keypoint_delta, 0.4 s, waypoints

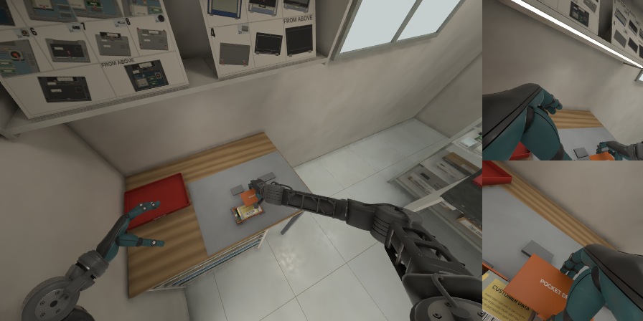R 76 777 364, 0 100 1, -41 -1 91, 71, tips 15 5 125, 24 91 125, 7 91 125, -10 42 56. L -248 493 139, 76 54 36, 34 12 -93, 96, tips 15 12 123, 21 -106 124, 4 -106 125, -13 -107 122. Base. Camera 833, 0 80 60, 100 0 0

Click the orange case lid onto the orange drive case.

R464509441492499513506499487t503540493i499480499m499479497r500501499 B500500500
